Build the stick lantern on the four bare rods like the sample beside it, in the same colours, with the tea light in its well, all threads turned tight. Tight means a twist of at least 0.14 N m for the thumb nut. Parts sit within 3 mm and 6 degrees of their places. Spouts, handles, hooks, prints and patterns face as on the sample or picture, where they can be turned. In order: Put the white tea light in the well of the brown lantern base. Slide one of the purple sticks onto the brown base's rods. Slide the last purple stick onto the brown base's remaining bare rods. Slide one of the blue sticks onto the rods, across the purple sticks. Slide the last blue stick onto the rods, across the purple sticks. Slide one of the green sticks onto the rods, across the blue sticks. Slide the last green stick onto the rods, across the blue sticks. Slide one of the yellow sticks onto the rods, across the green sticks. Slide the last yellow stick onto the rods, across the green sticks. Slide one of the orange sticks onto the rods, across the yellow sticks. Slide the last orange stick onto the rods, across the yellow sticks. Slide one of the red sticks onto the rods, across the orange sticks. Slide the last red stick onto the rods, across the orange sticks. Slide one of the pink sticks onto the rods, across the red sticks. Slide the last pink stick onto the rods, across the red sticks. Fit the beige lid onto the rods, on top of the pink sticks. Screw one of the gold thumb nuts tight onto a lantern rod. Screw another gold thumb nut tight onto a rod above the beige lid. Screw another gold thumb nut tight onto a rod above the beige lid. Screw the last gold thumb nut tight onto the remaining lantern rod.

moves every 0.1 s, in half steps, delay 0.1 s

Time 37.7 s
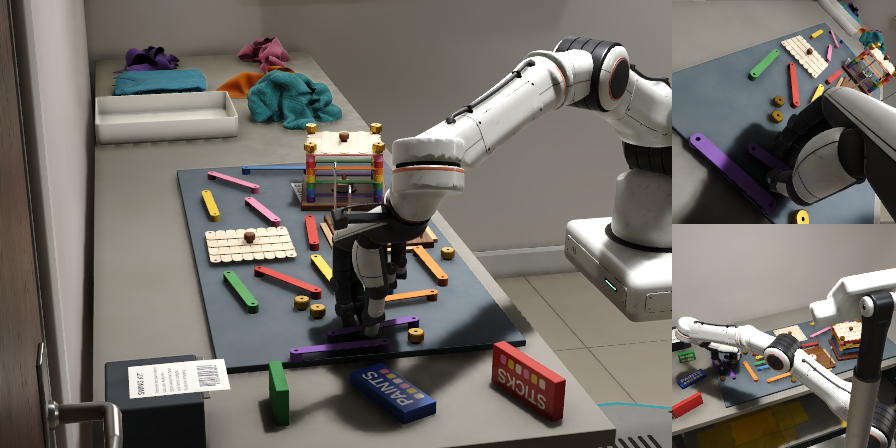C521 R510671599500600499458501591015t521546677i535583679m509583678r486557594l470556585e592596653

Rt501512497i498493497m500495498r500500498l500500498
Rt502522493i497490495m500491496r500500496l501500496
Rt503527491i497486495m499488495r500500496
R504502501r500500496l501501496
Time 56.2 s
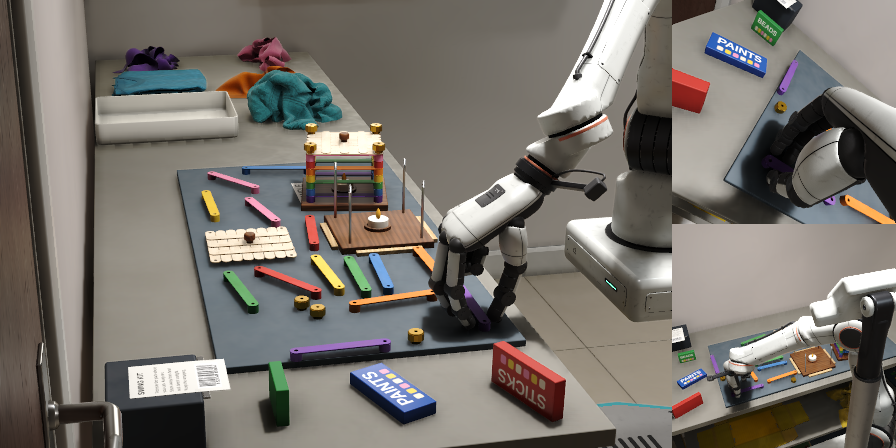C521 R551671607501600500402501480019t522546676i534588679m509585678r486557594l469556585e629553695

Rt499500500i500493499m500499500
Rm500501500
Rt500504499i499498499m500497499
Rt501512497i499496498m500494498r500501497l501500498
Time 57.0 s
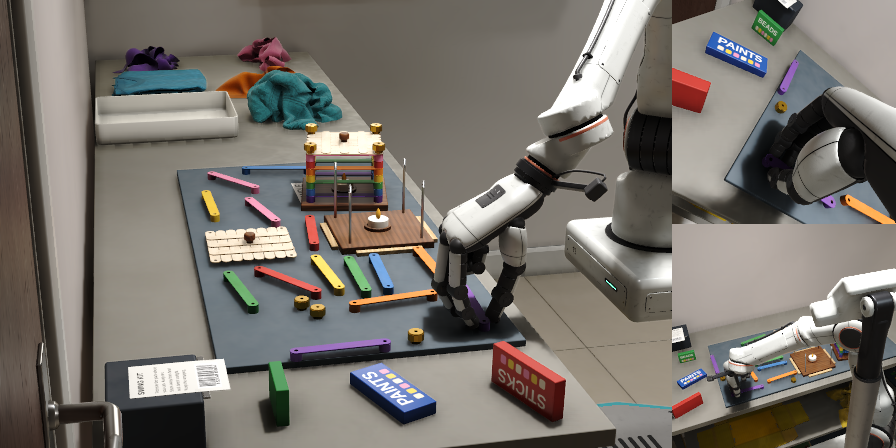C521 R551671607501600500402501480011t522550676i534583678m509582678r486557590l470557581e629553695

R500490503r500501496l501501497
R500482503r500501496l500501497
R502484501
Ri499491497r500501496l500501497
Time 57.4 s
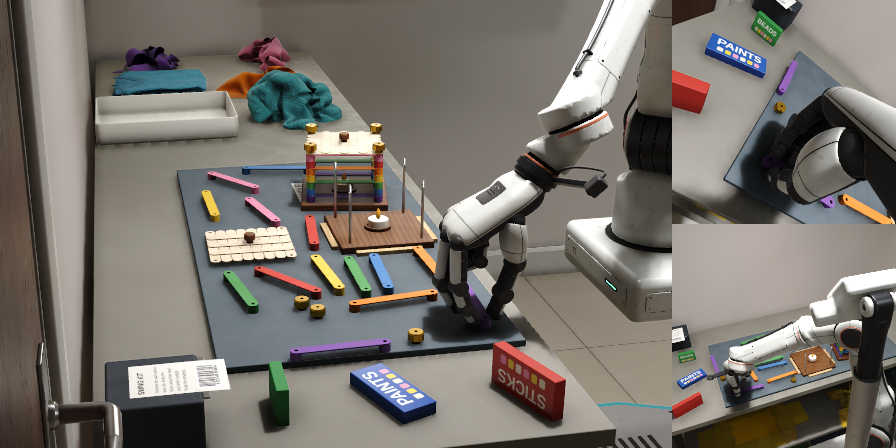C521 R552670607502600500402502480011t522549677i533582678m509581678r486558585l470558577e630553695

hold
R499498502r500501497l500501497
Rr499502498
R499490509
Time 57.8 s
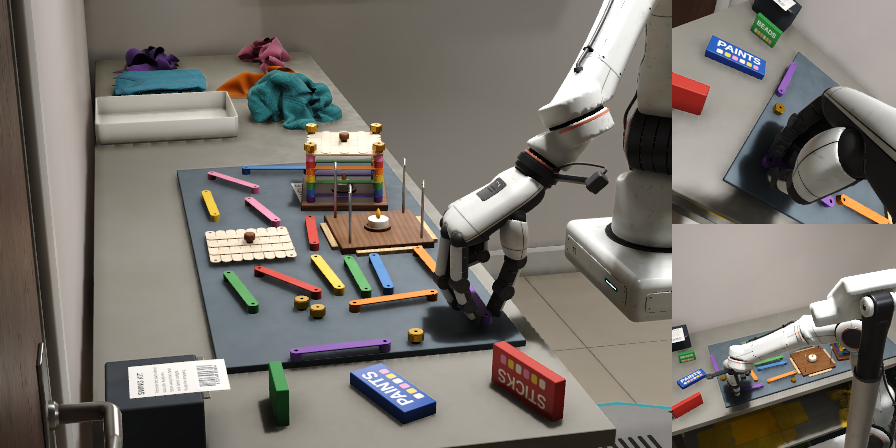C521 R552669607502600500402502480011t522549677i534582678m509581678r486559582l469559574e630553696

R497480520
R491462543r500501499l500500499
R483446571502498501500
R477434592
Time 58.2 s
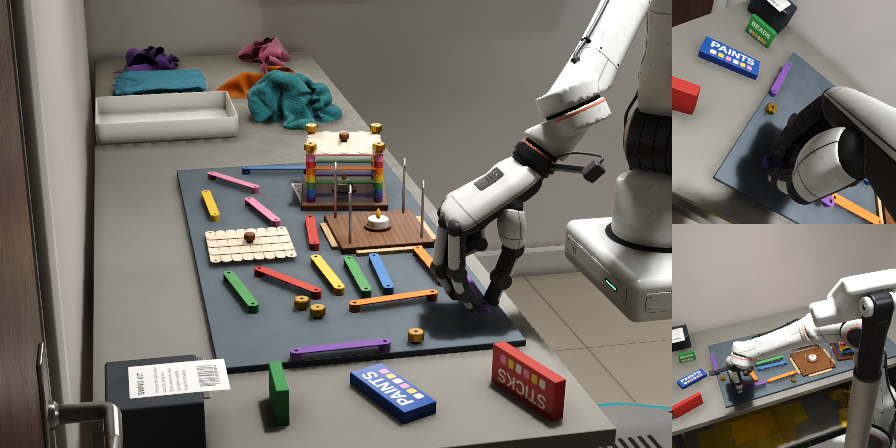C521 R551665612502600500402502480011t522549677i534582678m509581678r486560580l469559573e632552700

R476432604
R477432607502500501500
R475430608502498501500
R473434609
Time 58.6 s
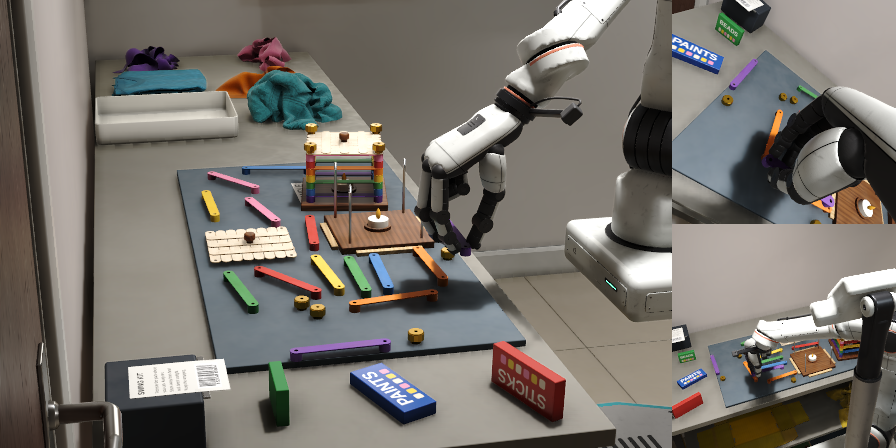C521 R546650633501600500402501479011t522549677i534582678m509581678r486561580l468559572e644550716

R472442613
R472460616504500501500
R472476620
R470490622503498502500
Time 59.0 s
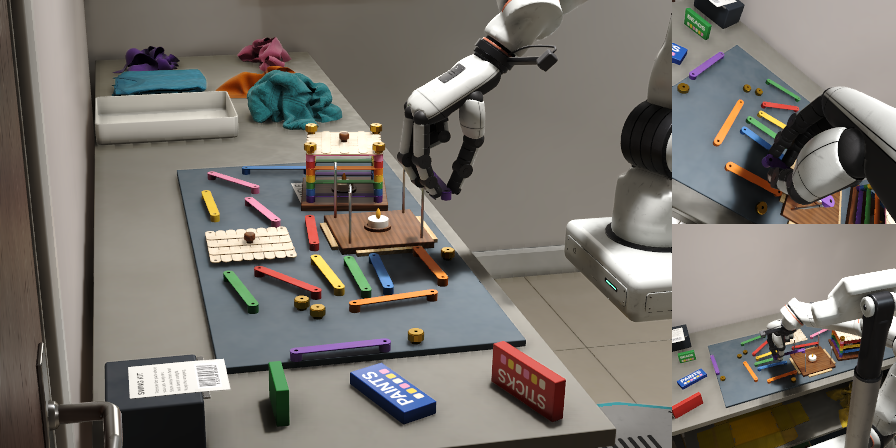C521 R540638657500600500402500478011t522549677i534582678m509581678r486561580l468559572e657552723

R469498621
R474502600
R483504571
R489502542504500501500
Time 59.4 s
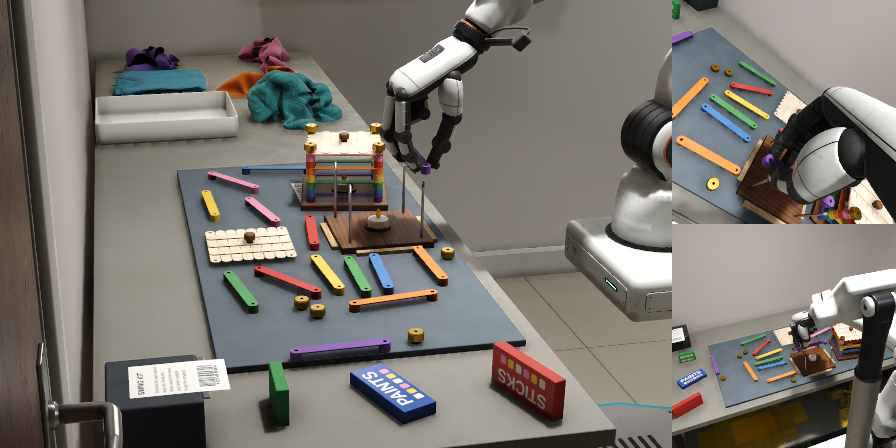C521 R534637682499600500403499477011t522549677i534582678m509581678r486561580l468559572e664553719

hold
R499500504
hold
hold
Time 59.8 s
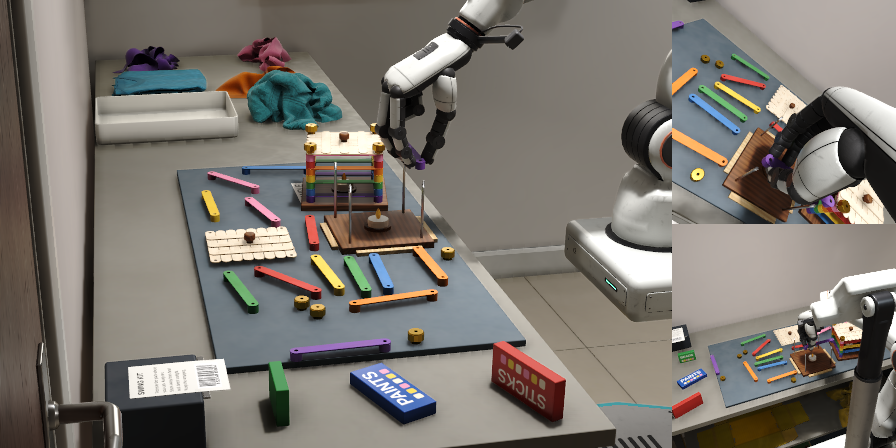C521 R533638687499600502403500476011t522549677i534582678m509581678r486561580l468559572e664553718

hold
hold
R500500497
hold
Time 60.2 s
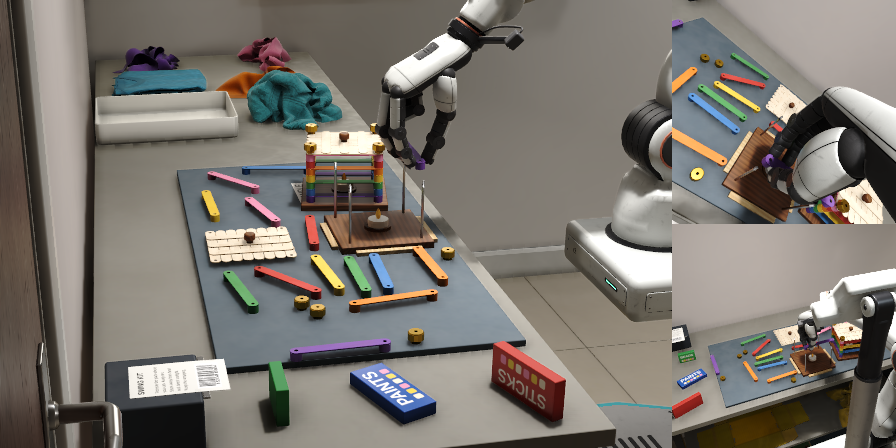C521 R533638687499600502403500477011t522549677i534582678m509581678r486561580l468559572e664553718

R500500500
hold
hold
R510510503499500502500m499489495
R519520501496500502500
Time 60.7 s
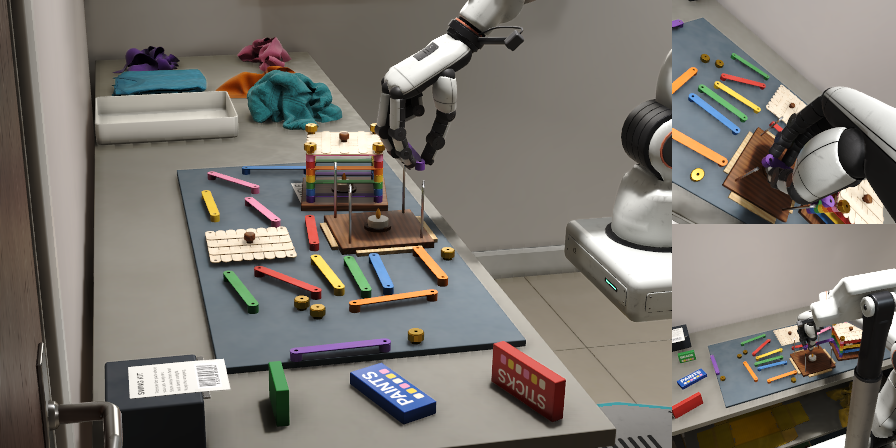C521 R533638687499600502403499477011t522549677i534582678m509581678r486561580l468559572e664553718

R514518501
R502510501
R497506500
R497506500
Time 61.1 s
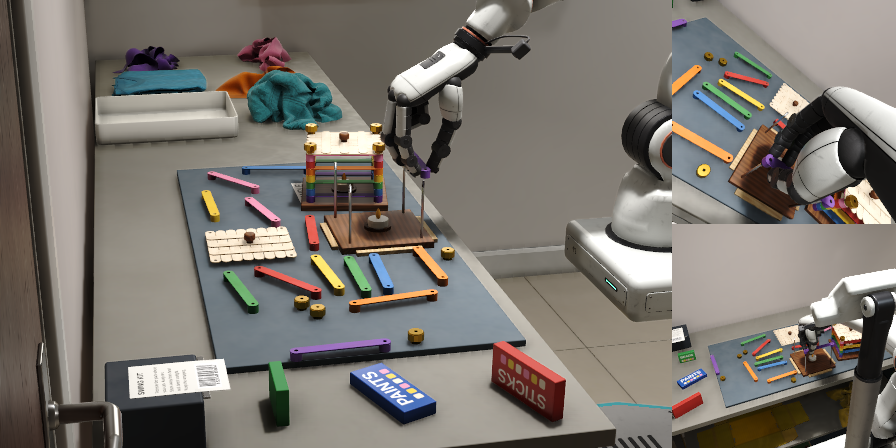C521 R535641687498600501403498477011t522549677i534582678m508581678r486561580l468559572e666554718

R496506499
R496508499
R499508502
R502508501
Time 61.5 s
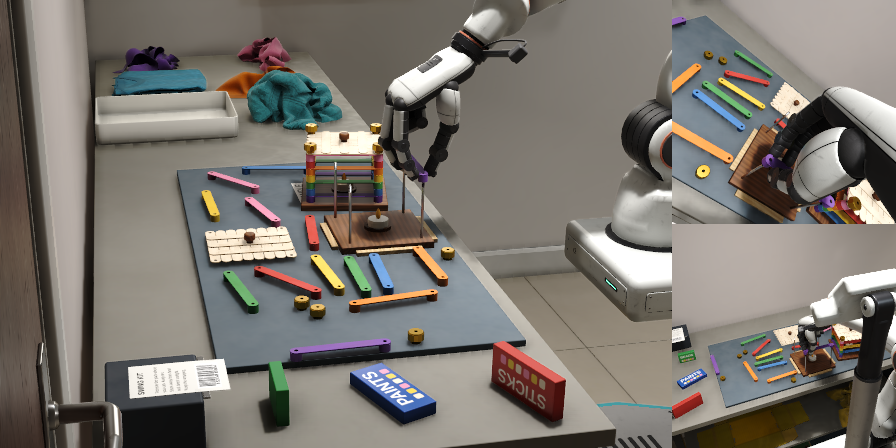C521 R534643686498600501403499477011t522549677i534582678m508581678r486561580l468559572e665554718

R502504501
hold
hold
R500514500
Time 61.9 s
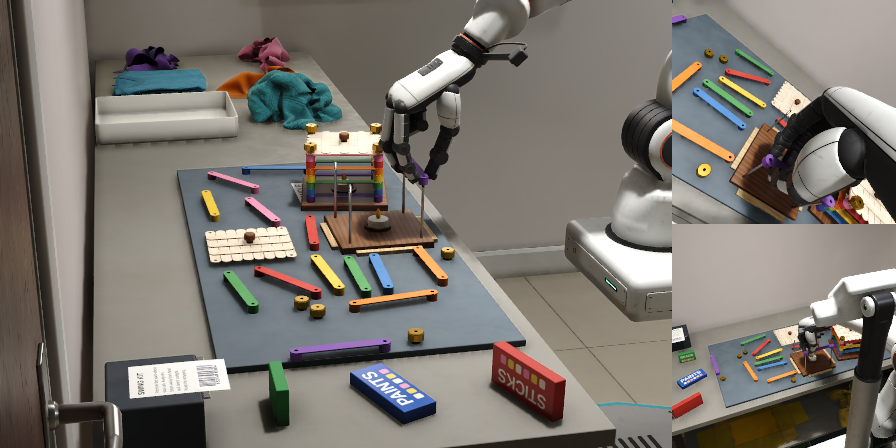C521 R534644687498600501403498477011t522549677i534582678m508581678r486561580l468559572e665554718

R500532500
R502552501
R500564503
R499570502
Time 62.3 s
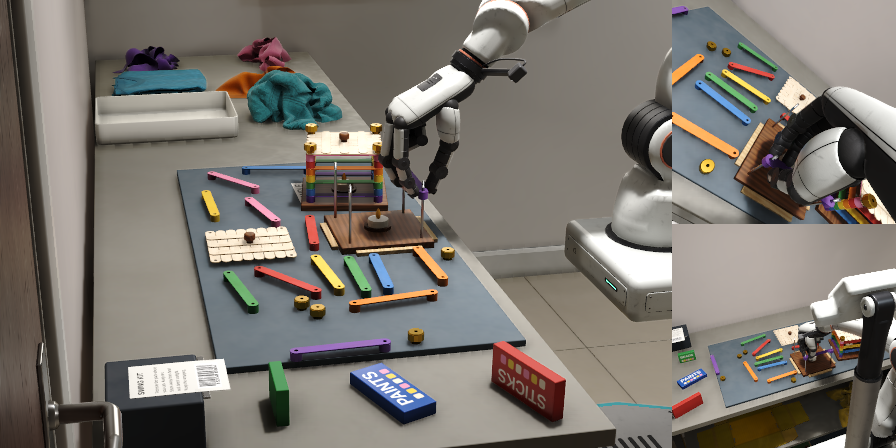C521 R534652687498600501403499477011t522549677i534582678m508581678r486561580l468559572e663553717

R500568500
R502556501
R502538501
R502518501
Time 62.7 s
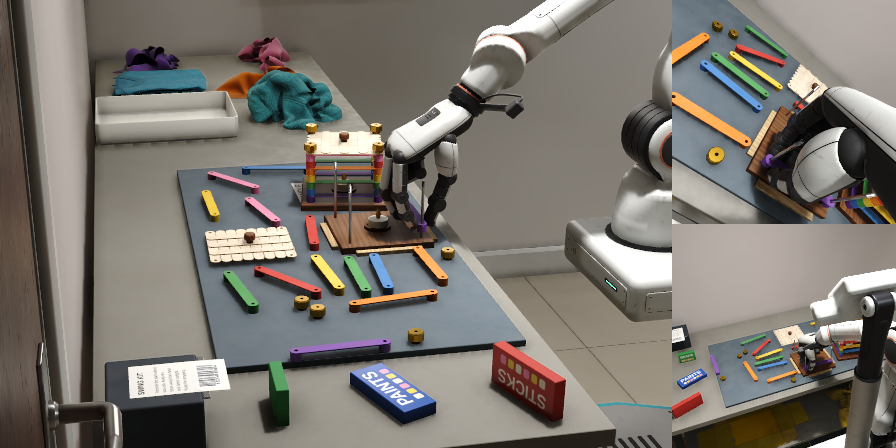C521 R534666686499600501403499477011t522549677i534582678m508581678r486561580l468559572e656552716

R502506501
hold
hold
R499500502t502514496i498494498m500492496
R499502502t501505499i499498500m500497499
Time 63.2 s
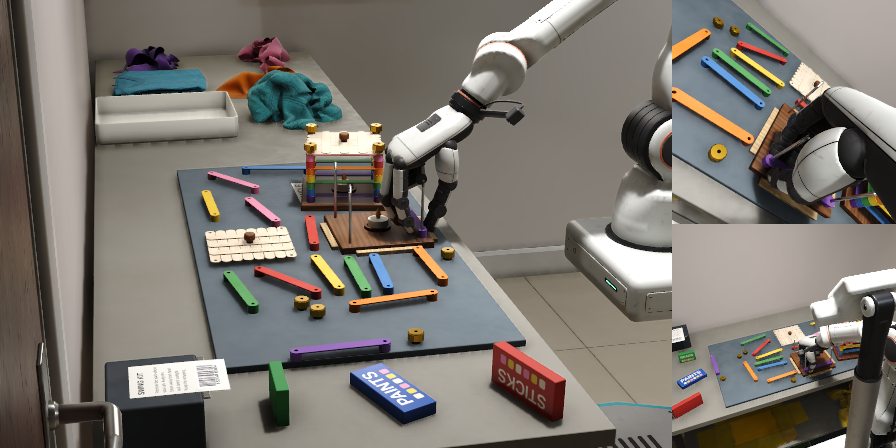C521 R534667686498600501403498477011t522549677i534582678m508581678r486561580l468559572e654551716

R500502500t500499500i500501500m500501500
Rt500499500i501501500
Rt500498500i500502500m500502500
Rt500498500i500502500m500502500
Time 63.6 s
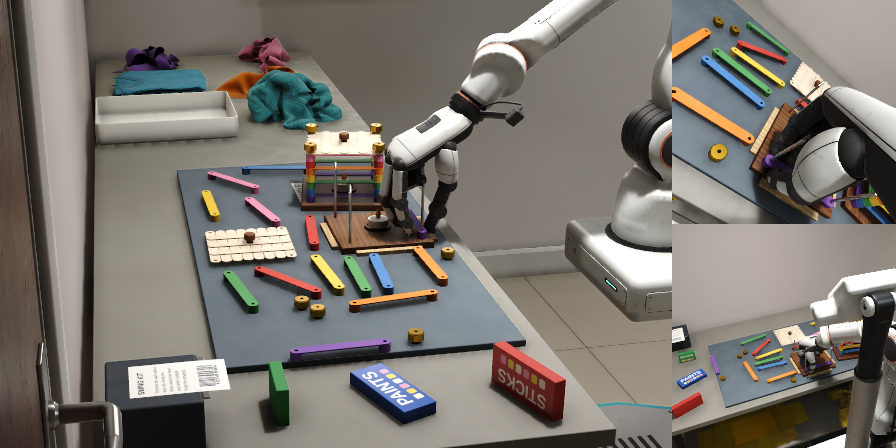C521 R534668686498600501403498477015t522547677i534583678m509583679r486561580l468559572e654551716

R502496501t500495500i500506500m500507500r500499502l500499502
R500490500i500506500m500508500r500496505
R499476502r500497509l501497507
R499458502m500502500r500500506l501499504
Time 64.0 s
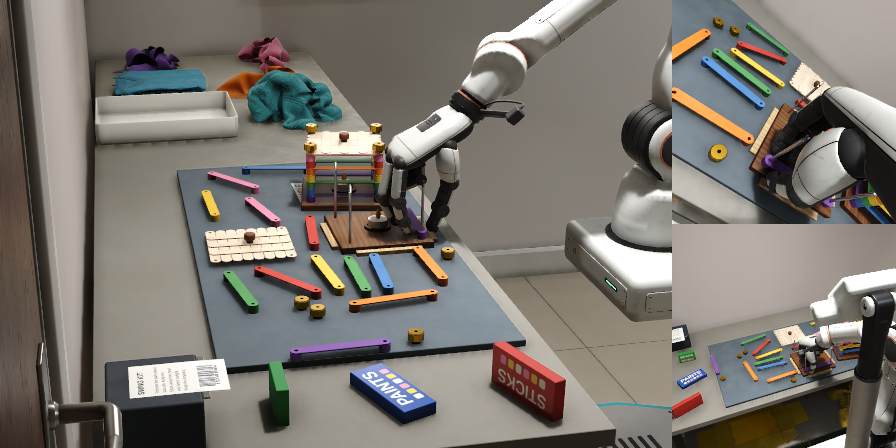C521 R534667686498600501403498477025t522543677i534589678m509589679r486559582l468559574e655551716

R500426500r500500504l501498508
R499400494500498500500r500500503l501499506
R496400475500488500500
R489420450501476498500r500500503
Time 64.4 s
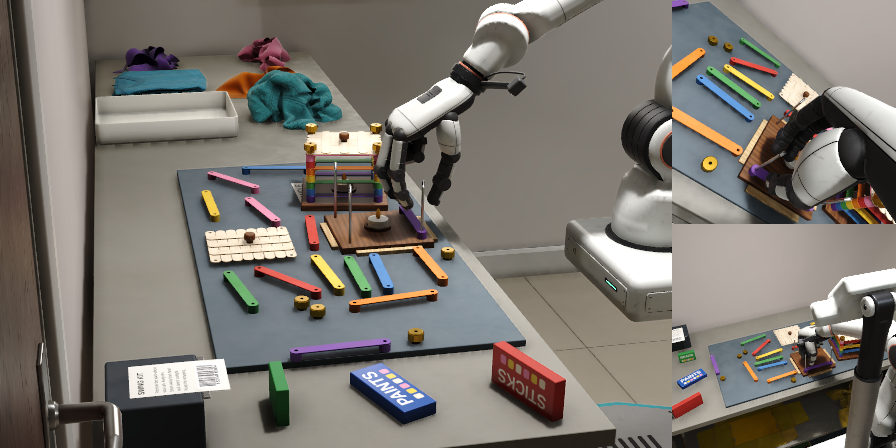C521 R534652686498600500403498476028t522542677i534591678m509591679r486558589l469556582e662553717

R483460418502462497500r500500503l501500501
R477496392501450498500r500500503
R475522378500444497500
R474530377498444499500
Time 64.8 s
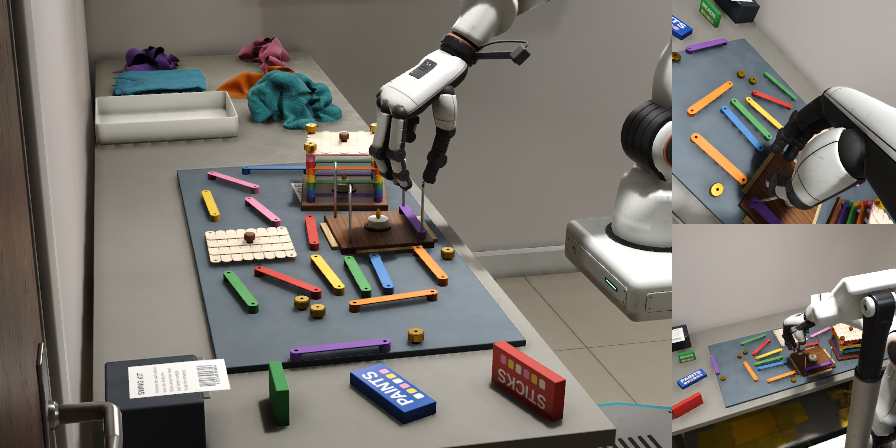C521 R531642670498600502412499452028t522542677i534591678m509591679r486557593l470556584e655551717

R474534377497444498500
R476534376496444499500
R475534375496444499500
R475532375496444499500
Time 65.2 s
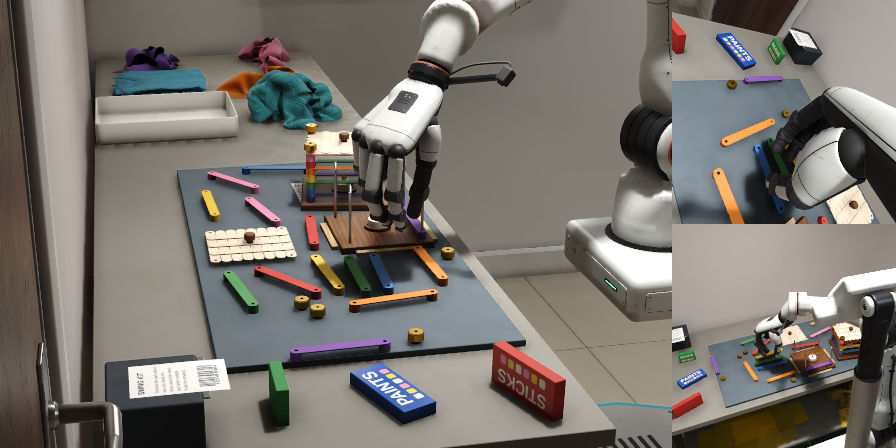C521 R525649644499600503440502420028t522542677i534591678m509591679r486557593l470556584e632551709

R475534375496444499500
R475534378496444499500
R476532381496446499500
R479530386496450499500
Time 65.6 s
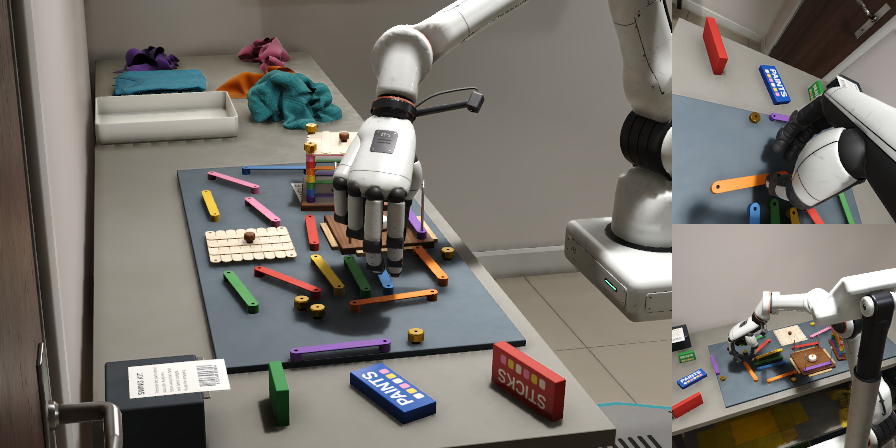C521 R519656617499600503477503403028t522542677i534591678m509591679r486557593l470556584e608559696

R481530394496452499500
R480532401497456498500
R487530426497466498500
R491524454497480500500
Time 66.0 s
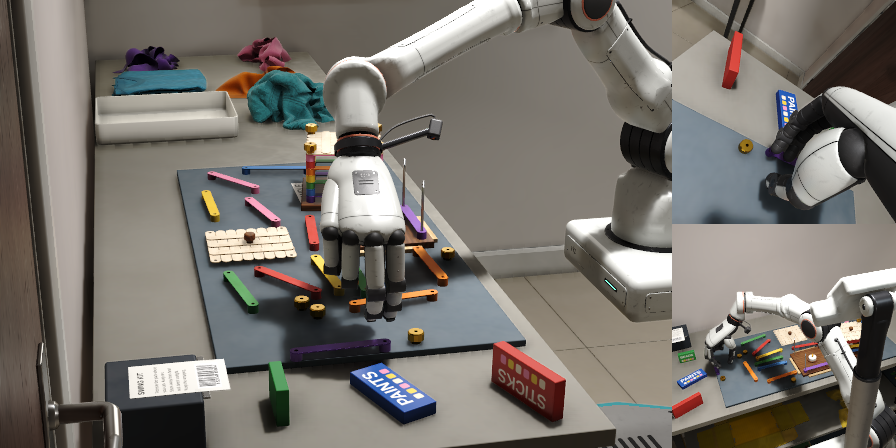C521 R514663594500600503513503401028t522542677i534591678m509591679r486557593l470556584e590575680

R497512480496490502500
hold
hold
hold
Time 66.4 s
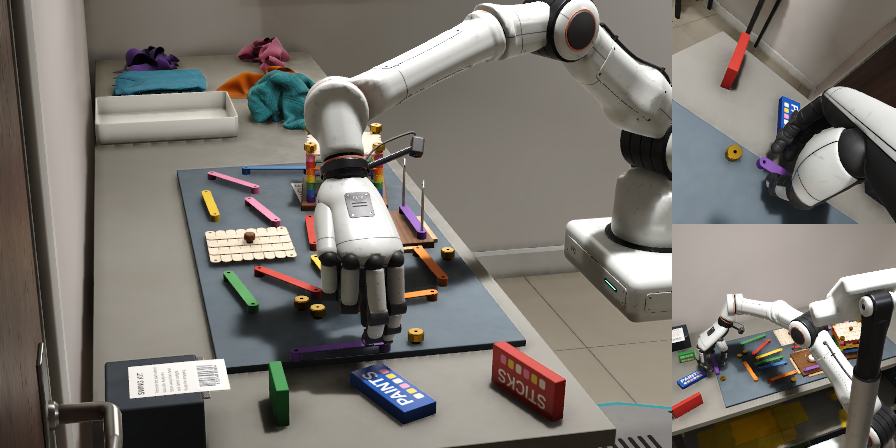C521 R513666588499600502523502403028t522542677i534591678m509591679r486557593l470556584e585583675

hold
hold
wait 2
R503508502
R502520504
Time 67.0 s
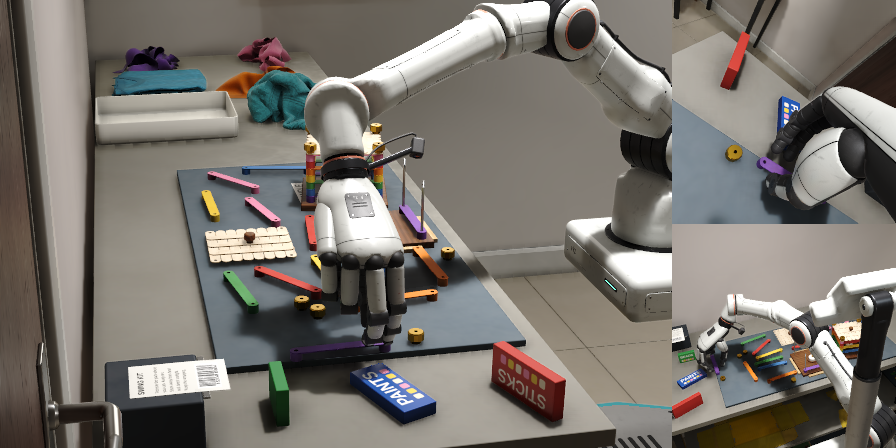C521 R513667588499600502523502403028t522542677i534591678m509591679r486557593l470556584e585582676

R500524503
R500520503
R503510502
hold
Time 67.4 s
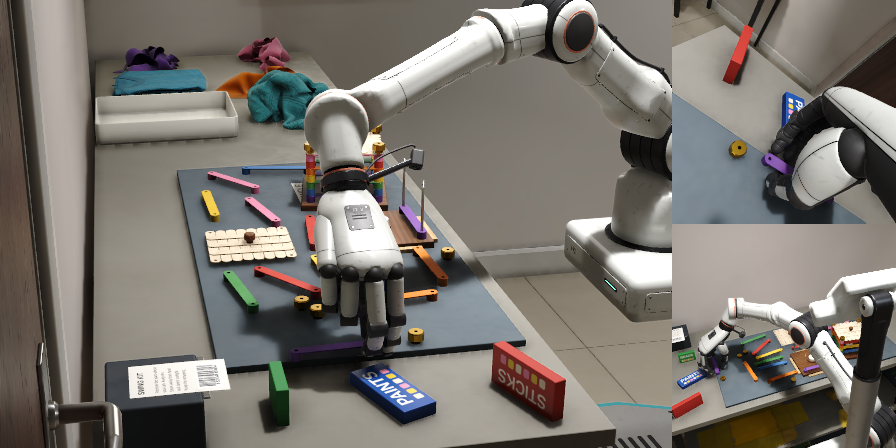C521 R513671588499600502523502403028t522542677i534591678m509591679r486557593l470556584e584583675

R502500501
hold
Rt500504500i500496500m500496500
Rt500506500i500494500m500494500
Ri500493499m500494499
